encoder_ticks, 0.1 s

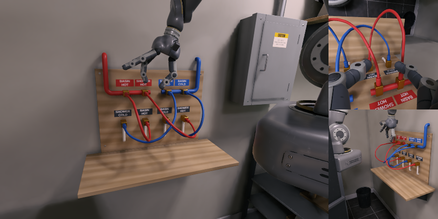R joints 24 13 12 112 6 56 -98, 577 -32 380, 21 27 -94, 49 80 34, 48, tips 0 -37 176, 30 125 157, 0 35 178, -30 122 160. Torso joints 858. Camera 111 442 435, 63 -73 -25, -75 -66 3
2324,2197,2190,3323,2114,2685,931,48,0,-37,176,30,125,157,0,35,178,-30,122,160,858

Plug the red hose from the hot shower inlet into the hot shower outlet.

2317,2116,2199,3391,2124,2701,941,50,0,-38,176,30,125,156,0,35,178,-30,125,157,858
